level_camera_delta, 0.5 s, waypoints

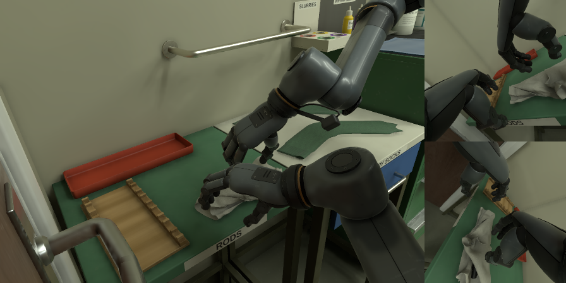R 62 348 534, -5 94 34, -95 7 -31, 40, tips 17 19 124, 26 75 125, 6 75 125, -15 75 121. L 12 361 412, -42 88 21, 78 47 -41, 61, tips 17 -8 123, 27 -85 124, 6 -85 125, -16 -85 121. Camera 425, -3 48 88, 100 7 0

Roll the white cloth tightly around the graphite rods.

R514520478508467512501t500499500i500500500m500500500r500500500 L500500500500500500501t500500500i500499501m500500500r499500500
